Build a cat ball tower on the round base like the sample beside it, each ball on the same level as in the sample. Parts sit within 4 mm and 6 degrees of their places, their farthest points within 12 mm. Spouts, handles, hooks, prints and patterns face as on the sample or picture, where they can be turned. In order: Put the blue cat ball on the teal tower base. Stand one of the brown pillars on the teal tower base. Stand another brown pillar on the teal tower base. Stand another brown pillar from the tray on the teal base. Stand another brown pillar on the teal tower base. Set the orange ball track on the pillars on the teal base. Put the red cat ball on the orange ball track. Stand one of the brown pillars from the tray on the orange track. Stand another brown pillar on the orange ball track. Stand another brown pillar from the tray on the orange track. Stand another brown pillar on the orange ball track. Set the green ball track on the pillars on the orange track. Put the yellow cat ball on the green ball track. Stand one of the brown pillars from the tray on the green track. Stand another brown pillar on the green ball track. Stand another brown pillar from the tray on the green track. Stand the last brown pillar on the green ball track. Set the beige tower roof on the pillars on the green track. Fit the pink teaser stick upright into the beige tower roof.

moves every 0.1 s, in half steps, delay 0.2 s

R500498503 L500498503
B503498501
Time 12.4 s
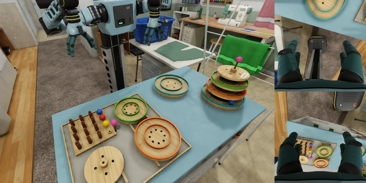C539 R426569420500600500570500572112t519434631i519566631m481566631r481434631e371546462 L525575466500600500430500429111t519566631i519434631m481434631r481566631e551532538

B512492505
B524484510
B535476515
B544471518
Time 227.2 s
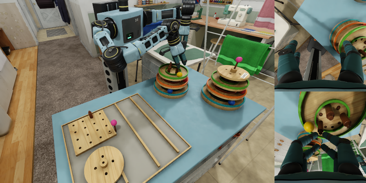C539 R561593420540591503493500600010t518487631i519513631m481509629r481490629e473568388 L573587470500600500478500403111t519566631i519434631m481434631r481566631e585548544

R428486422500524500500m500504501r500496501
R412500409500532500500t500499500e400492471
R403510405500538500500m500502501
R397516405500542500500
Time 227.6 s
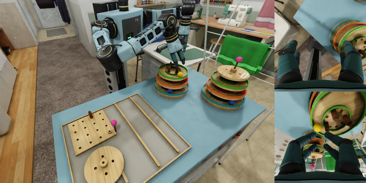C539 R554588412541591500500500600020t518482631i519518631m481517630r481483630e466566385 L573587470500600500478500403111t519566631i519434631m481434631r481566631e585548544

R393520409500544500500r500499500
R391524413500546500500
R388526419500546503500
R387526426500548503500
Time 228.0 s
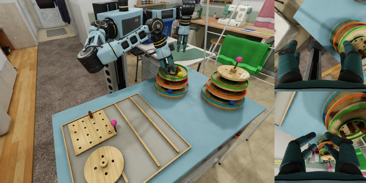C539 R538590396541591491522500598021t518481631i519518631m481518631r481482631e447565381 L572587470500600500478500403111t519566631i519434631m481434631r481566631e585548544

R385526430500548503500
R385524436499548501500
R384524440500548500500
R382524444500548500500
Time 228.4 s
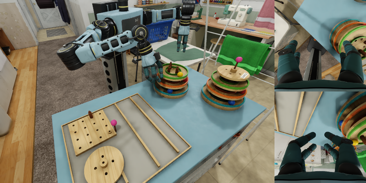C539 R520595383536591481547500588021t518481631i519518631m481518631r481481631e426561384 L572587470500600500478500403111t519566631i519434631m481434631r481566631e585548544

R381524449501548501500
R379524453500548503500
R376524456500548503500e424442568
R372524460499548501500e427444577
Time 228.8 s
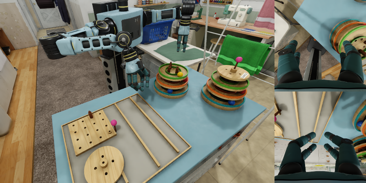C539 R501599373530591472569499573021t518481631i519518631m481518631r481481631e408552392 L572587470500600500478500403111t519566631i519434631m481434631r481566631e585548544

R369524462500548500500
R365526467500546500500
R365528469501546501500
R363530474501544501500
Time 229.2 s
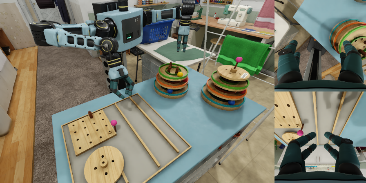C539 R480603365521591465586500552021t518481631i519518631m481518631r481481631e395542404 L572587470500600500478500403111t519566631i519434631m481434631r481566631e585548544

R367534478501542501500
R374536482499538501500
R384540487499534501500e482482551
R403542491499528501500
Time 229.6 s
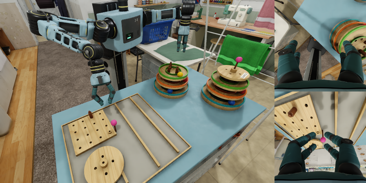C539 R458608360512591461596499529021t518481631i519518631m481518631r481481631e388534417 L572587470500600500478500403111t519566631i519434631m481434631r481566631e585548544

R421544496500520500500
R445546498501512501500
R466546499
R484538501
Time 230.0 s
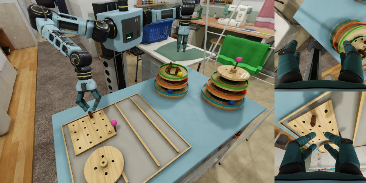C539 R441615358506591459599499512021t518481631i519518631m481518631r481481631e386531425 L572587470500600500478500403111t519566631i519434631m481434631r481566631e585548544

R494528503
R500516503
hold
hold
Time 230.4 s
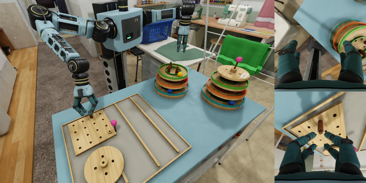C539 R437622357504592460600500510021t518481631i519518631m481518631r481481631e386532423 L572587470500600500478500403111t519566631i519434631m481434631r481566631e585548544

hold
hold
hold
R500498503
R501498504
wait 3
